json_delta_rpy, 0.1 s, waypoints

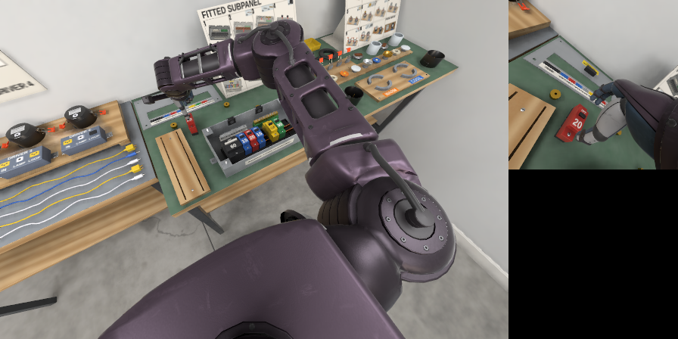R 636 -54 947, -1 0 -100, 99 -15 -1, 59, tips 12 3 104, 20 75 105, 6 75 105, -8 34 55, -18 33 50. Base. Camera 108 -32 1379, 41 -23 -88, -50 -87 0

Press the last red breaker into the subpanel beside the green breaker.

{"arm": {"position": {"x": 0.4, "y": -1.8, "z": -2.6}, "rotation": {"roll": 0.1, "pitch": -0.6, "yaw": 0.1}, "thumb": {"thumb_x": 0.1, "thumb_y": -0.3, "thumb_z": 0.2}, "index": {"index_x": -0.1, "index_y": -0.2, "index_z": -0.6}, "middle": {"middle_x": 0.0, "middle_y": 0.6, "middle_z": -0.4}, "little": {"little_x": -0.1, "little_y": 0.2, "little_z": -0.7}}, "base": {"forward": 0.1, "left": 0.2, "turn_left": 0.0}}
